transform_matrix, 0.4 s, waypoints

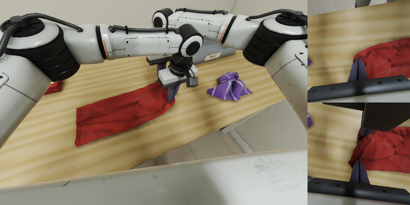R 550 -96 48, -7 -1 -100, -26 97 1, 2. L 433 -123 48, 7 2 -100, -26 97 0, 2. Base. Head -7 54. Camera 142 -9 434, 58 -7 -81, -12 -99 0
right matrix: -0.963 -0.260 -0.071 0.550 -0.260 0.965 -0.012 -0.096 0.072 0.007 -0.997 0.048; gripper: 0.002
left matrix: -0.963 -0.259 0.069 0.433 -0.258 0.966 0.021 -0.123 -0.072 0.002 -0.997 0.048; gripper: 0.002
base: 0.000 0.000 0.000
head: -0.120 0.949

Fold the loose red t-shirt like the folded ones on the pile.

right matrix: -0.963 -0.260 -0.070 0.550 -0.259 0.966 -0.019 -0.096 0.072 0.000 -0.997 0.049; gripper: 0.000
left matrix: -0.964 -0.259 0.066 0.432 -0.258 0.966 0.019 -0.123 -0.069 0.002 -0.998 0.050; gripper: 0.000
head: -0.117 0.948
